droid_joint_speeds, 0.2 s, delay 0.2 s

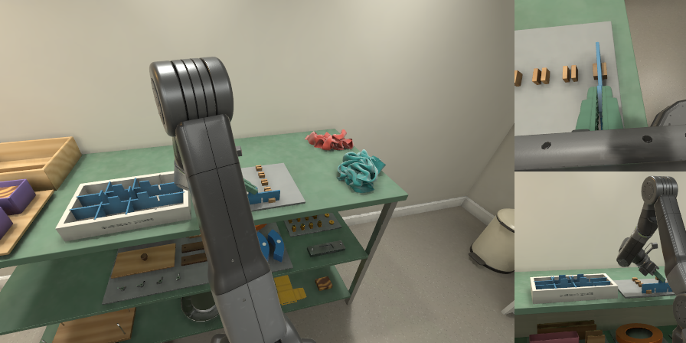R joints -30 39 96 -49 70 -47, 548 49 75, 19 -71 -68, -96 -26 0, 4. Torso joints 416. Base. Camera -81 5 595, 82 4 -58, 5 -100 0

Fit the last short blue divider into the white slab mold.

[-0.01, -0.15, -0.06, 0.06, 0.12, -0.18, 1.00, 0.000, 0.000, 0.000, 0.00]
